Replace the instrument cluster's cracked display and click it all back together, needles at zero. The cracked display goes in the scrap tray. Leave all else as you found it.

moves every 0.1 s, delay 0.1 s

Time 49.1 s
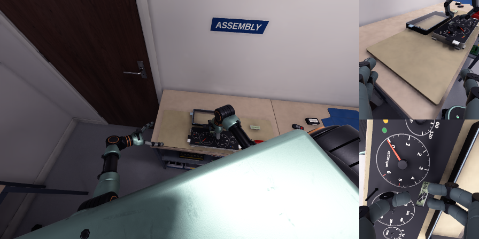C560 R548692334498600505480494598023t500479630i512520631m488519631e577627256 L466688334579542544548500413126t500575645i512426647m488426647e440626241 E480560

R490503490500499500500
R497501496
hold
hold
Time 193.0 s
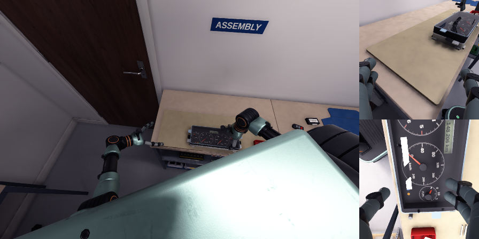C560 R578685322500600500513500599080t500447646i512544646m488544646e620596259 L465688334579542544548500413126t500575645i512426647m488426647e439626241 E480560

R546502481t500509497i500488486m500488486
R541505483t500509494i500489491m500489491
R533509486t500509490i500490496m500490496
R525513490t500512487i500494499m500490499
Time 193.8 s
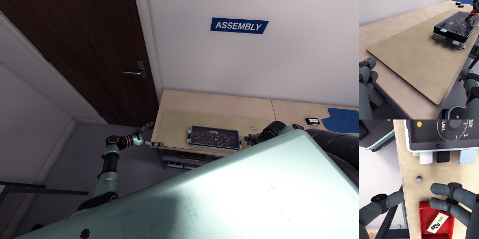C560 R603694312500600500514500599033t500471630i512522631m488521631e628582260 L465688334579542544548500413126t500575645i512426647m488426647e439626241 E480560

R498511499t500506500
R498507499
Rt500504498i500498499m500498499
Rt500500499i500499500m500499500
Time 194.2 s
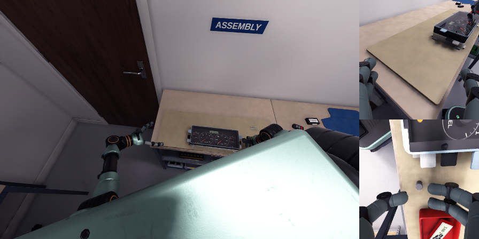C560 R603699312500600500513500599025t500477630i512519631m488520631e625588257 L465688334579542544548500413126t500575645i512426647m488426647e439626241 E480560

R499499498t500501499i500498499m500498499
Rt500502501i500501500m500501500
R499500499t500502500i500499500m500499500
R500504499t500505501i500496501m500496501
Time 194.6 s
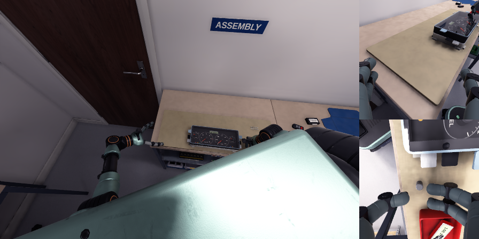C560 R602699312500600500513500599023t500478629i512518630m488518630e625588257 L465688334579542544548500413126t500575645i512426647m488426647e439626241 E480560

R501509499t500505500
R501511498501499500500i500495500m500495500
R500510498t500504500i500495500m500495500
R499507499i500495500m500495500
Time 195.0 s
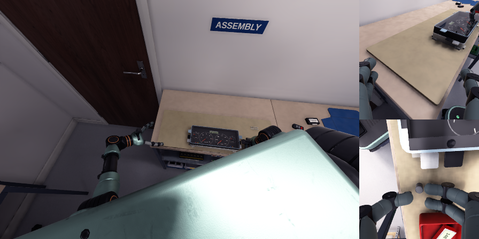C560 R603703312500600500513500599013t500484629i512514631m488514631e621594254 L465688334579542544548500413126t500575645i512426647m488426647e439626241 E480560

R499503499t500503500i500495500m500495500
Rt500504500i500495500m500495500
Rt500499500i500500499m500495500
Rt500500499i500499499m500500499
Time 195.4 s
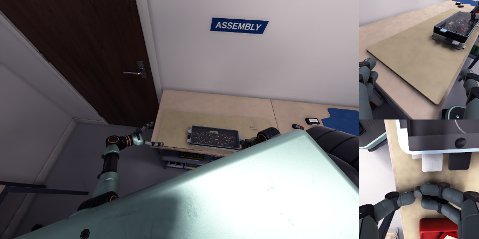C560 R603705312500600500513500599005t500487630i512510631m488508631e621595254 L465688334579542544548500413126t500575645i512426647m488426647e440626241 E480560

Rt500502498i500497498m500499499
Rt500503498
R499499499t500503499i500496499
Rt500503499m500499499
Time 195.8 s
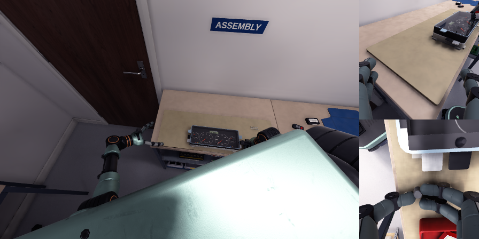C560 R603705312500600500513500599005t500487629i512510631m488507630e620595253 L465688334579542544548500413126t500575645i512426647m488426647e439626241 E480560

R500494499
R500488499
R500480499t500502499i500497498
R499474499
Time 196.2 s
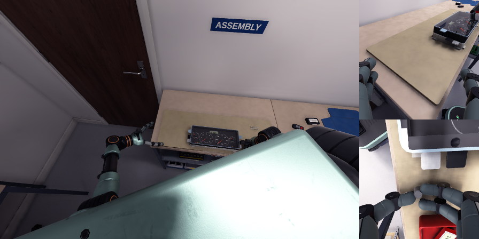C560 R603702312500600501513499599004t500487629i512510631m488506629e624589256 L465688334579542544548500413126t500575645i512426647m488426647e439626241 E480560

R499471499
R498471499m500500501
R489475500
R478481501
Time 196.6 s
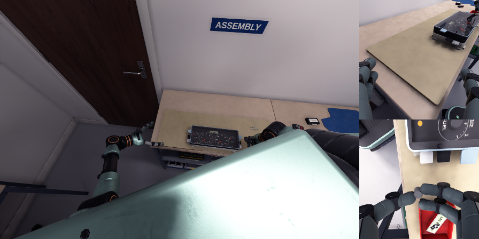C560 R602690312500600501513499599004t500487629i512510631m488506630e631570269 L465688334579542544548500413126t500575645i512426647m488426647e439626241 E480560

R468490503
R460496505
R452498506
R445498508
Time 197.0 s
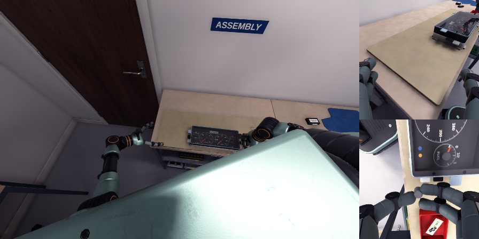C560 R587686314500600500513500599004t500487629i512510631m488506630e625588258 L465688334579542544548500413126t500575645i512426647m488426647e439626241 E480560

R445499509
R445499509
R453499507
R463500504
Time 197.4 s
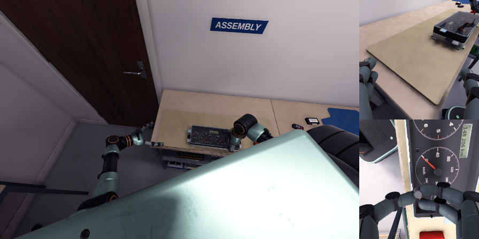C560 R564686319500600501513499599004t500487629i512510631m488506630e600615250 L465688334579542544549500413126t500575645i512426647m488426647e440626241 E480560

R479503501
R491506499
R499505498
hold
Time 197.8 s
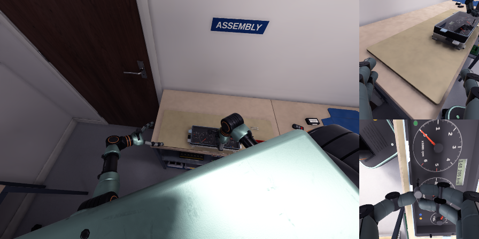C560 R557688320500600500513500599004t500487629i512510631m488506630e592620249 L466688334579542544548500413126t500575645i512426647m488426647e440626241 E480560

hold
hold
R500500499501500500500
R500501499502500502500
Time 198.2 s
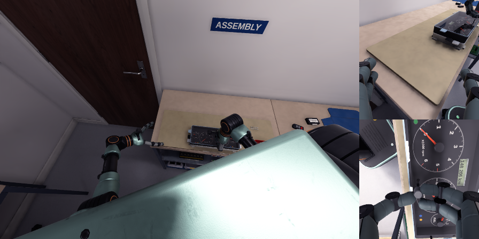C560 R556688320500600501513499599004t500487629i512510631m488506630e592620248 L466688334579542544548500413126t500575645i512426647m488426647e440626241 E480560

R500502499502500503500
R500503499
R500503499500500501500
R499502499
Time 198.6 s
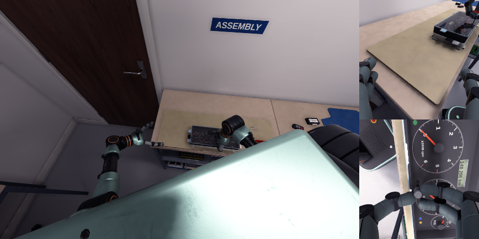C560 R556690320497600502513498599004t500487629i512510631m488506630e593619248 L465688334579542544548500413126t500575645i512426647m488426647e440626241 E480560

R500502499
R500503499
R500502499
hold
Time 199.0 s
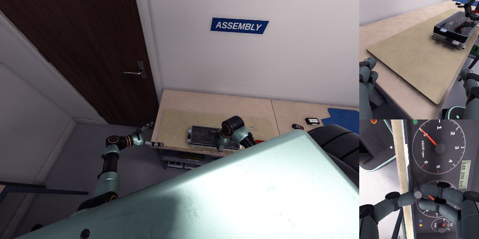C560 R556691320497600502513498599004t500487629i512510631m488506630e593620248 L466688334579542544548500413126t500575645i512426647m488426647e440626241 E480560

R500500499
hold
hold
Rt500501500
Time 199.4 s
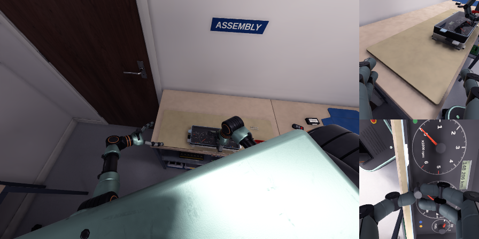C560 R556691320497600502513498599004t500487629i512510631m488506630e592620248 L466688334579542544548500413126t500575645i512426647m488426647e440626241 E480560

Rt500501500i500499500
Rt500499500i500501500m500501500
Rt500497500i500503500m500503500
Rt500496500i500504500m500504500
Rt500494500i500506500m500508500
Rt500495500i500507500m500510500
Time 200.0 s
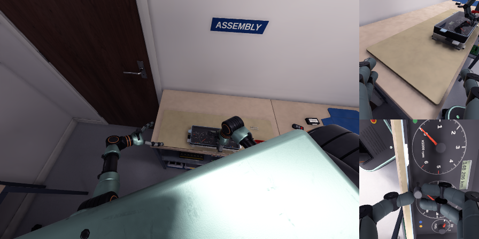C560 R556691320497600502513498599010t500484629i512513631m488509630e592620248 L466688334579542544548500413126t500575645i512426647m488426647e440626241 E480560

Rt500497500
hold
hold
hold
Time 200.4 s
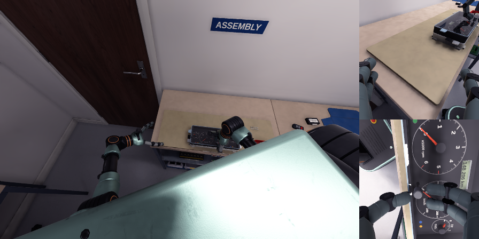C560 R556691320497600502513498599022t500480629i512519631m488518630e592620248 L466688334579542544548500413126t500575645i512426647m488426647e440626241 E480560

hold
R500496499
R500489500501500500500
R499484502503500499500
R498487507507500497500
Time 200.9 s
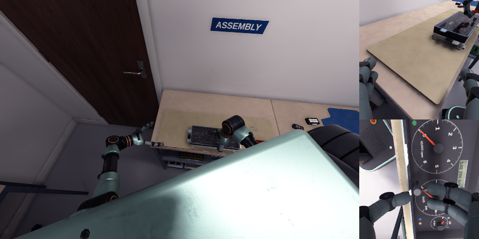C560 R556688321497600504513496599022t500480629i512519631m488518630e594619248 L466688334579542544548500413126t500575645i512426647m488426647e440626241 E480560

R498493510509501496500
R498499508508501497500
R498502505505500498500
R499504502
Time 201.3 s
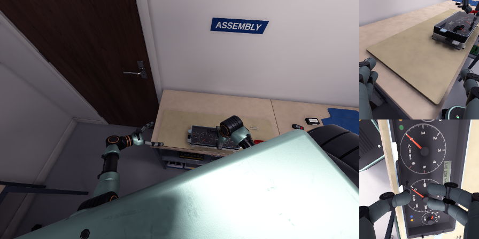C560 R556687325502599515513485598022t500480629i512519631m488518630e590620245 L466688334579542544548500413126t500575645i512426647m488426647e440626241 E480560

R500504500
R500504499501500500500
R500506499t500500501
R501507499
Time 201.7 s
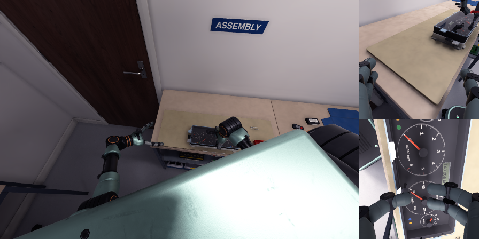C560 R555688325502599516513484598020t500481627i512519631m488518630e589621245 L466688334579542544548500413126t500575645i512426647m488426647e440626241 E480560

R501507500t500498503
R501507501t500497505
hold
Rt500496506
Rt500495507
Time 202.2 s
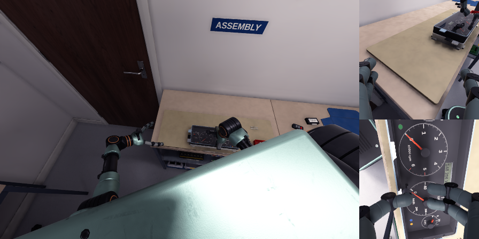C560 R556689325502599515513484598019t500482626i512519631m488518630e589621246 L466688335579542544548500413126t500575645i512426647m488426647e440626242 E480560

R501503501t500488507i500506500m500507501
R501496501t500477508i500515502m500515503
R501488500t500468513i500522513m500522514
R501481498t500454514i500526515m500526515
